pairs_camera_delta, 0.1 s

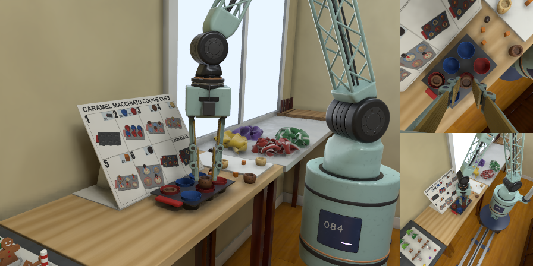R 16 108 977, -2 98 21, 100 1 7, 37. Base. Camera 397, 2 -98 -21

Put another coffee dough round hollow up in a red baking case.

position x=+0 y=+15 z=+3 rotation rx=+0.0 ry=-0.1 rz=+0.2 grip=-3 | base forward=+0 left=+0 turn_left=+0.0
